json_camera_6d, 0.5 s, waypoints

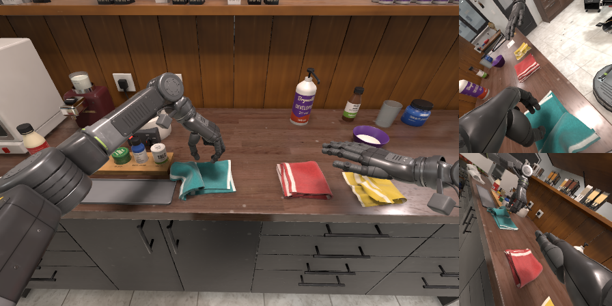R 304 73 549, -24 54 81, -62 -73 30, 30, tips 56 104 74, 27 143 96, 4 153 102, -17 145 97, -40 123 85. L -72 12 652, -10 76 64, -100 -8 -5, 32, tips 15 -23 124, 23 -70 125, 6 -70 125, -10 -40 66, -22 -39 60. Base. Head 0 39. Camera 1442, 0 -77 -64
{"right": {"position": [0.304, 0.073, 0.549], "rotation": [-0.749, 0.426, -0.508, -0.617, -0.728, 0.299], "gripper": 0.030, "thumb": [0.056, 0.104, 0.074], "index": [0.027, 0.143, 0.096], "middle": [0.004, 0.153, 0.102], "ring": [-0.017, 0.145, 0.097], "little": [-0.040, 0.123, 0.085]}, "left": {"position": [-0.072, 0.012, 0.652], "rotation": [-0.012, 0.643, -0.766, -0.995, -0.082, -0.053], "gripper": 0.032, "thumb": [0.015, -0.023, 0.124], "index": [0.023, -0.070, 0.125], "middle": [0.006, -0.070, 0.125], "ring": [-0.010, -0.040, 0.066], "little": [-0.022, -0.039, 0.060]}, "base": [0.000, 0.000, 0.000], "head": [-0.002, 0.682]}

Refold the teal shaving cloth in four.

{"right": {"position": [0.304, 0.073, 0.549], "rotation": [-0.749, 0.426, -0.508, -0.617, -0.728, 0.299], "gripper": 0.028, "thumb": [0.056, 0.104, 0.074], "index": [0.027, 0.143, 0.096], "middle": [0.005, 0.153, 0.102], "ring": [-0.017, 0.145, 0.098], "little": [-0.040, 0.123, 0.086]}, "left": {"position": [-0.011, 0.035, 0.692], "rotation": [-0.006, 0.643, -0.765, -0.993, -0.093, -0.070], "gripper": 0.032, "thumb": [0.015, -0.023, 0.125], "index": [0.024, -0.071, 0.125], "middle": [0.006, -0.071, 0.125], "ring": [-0.010, -0.040, 0.066], "little": [-0.021, -0.039, 0.059]}, "base": [0.000, 0.000, 0.000], "head": [0.000, 0.680]}
